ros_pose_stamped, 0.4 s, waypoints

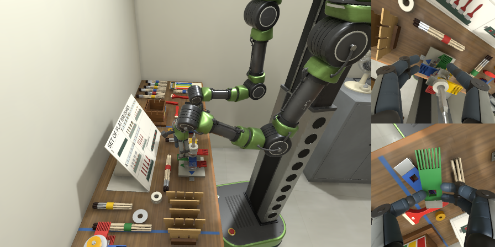R 354 -233 54, 10 18 -98, 47 86 20, 25, tips 0 -21 129, 12 21 131, -12 21 131. L 498 69 170, 2 -2 -100, 16 -99 2, 53, tips 0 36 145, 12 -34 147, -12 -35 147. Base. Camera 640 737 808, -19 -79 -59, -98 21 4
right_pose: {position: {x: 0.3541, y: -0.2330, z: 0.0543}, orientation: {x: 0.247, y: 0.964, z: 0.098, w: 0.026}}
right_gripper: {position: 0.0250}
right_thumb: {thumb_x: 0.0000, thumb_y: -0.0208, thumb_z: 0.1288}
right_index: {index_x: 0.0115, index_y: 0.0213, index_z: 0.1308}
right_middle: {middle_x: -0.0115, middle_y: 0.0214, middle_z: 0.1307}
left_pose: {position: {x: 0.4983, y: 0.0695, z: 0.1701}, orientation: {x: 0.997, y: 0.080, z: 0.010, w: 0.009}}
left_gripper: {position: 0.0532}
left_thumb: {thumb_x: 0.0000, thumb_y: 0.0360, thumb_z: 0.1454}
left_index: {index_x: 0.0115, index_y: -0.0341, index_z: 0.1469}
left_middle: {middle_x: -0.0115, middle_y: -0.0345, middle_z: 0.1467}
base: {forward: 0.0000, left: 0.0000, turn_left: 0.000}

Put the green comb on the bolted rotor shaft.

right_pose: {position: {x: 0.3543, y: -0.1968, z: 0.0651}, orientation: {x: 0.545, y: 0.812, z: 0.181, w: 0.101}}
right_gripper: {position: 0.0104}
right_thumb: {thumb_x: 0.0000, thumb_y: -0.0099, thumb_z: 0.1228}
right_index: {index_x: 0.0115, index_y: 0.0127, index_z: 0.1272}
right_middle: {middle_x: -0.0115, middle_y: 0.0128, middle_z: 0.1271}
left_pose: {position: {x: 0.6034, y: 0.1493, z: 0.1283}, orientation: {x: 0.998, y: -0.041, z: 0.021, w: 0.030}}
left_gripper: {position: 0.0539}
left_thumb: {thumb_x: 0.0000, thumb_y: 0.0364, thumb_z: 0.1454}
left_index: {index_x: 0.0115, index_y: -0.0345, index_z: 0.1470}
left_middle: {middle_x: -0.0115, middle_y: -0.0349, middle_z: 0.1468}
base: {forward: 0.0000, left: -0.0001, turn_left: 0.000}
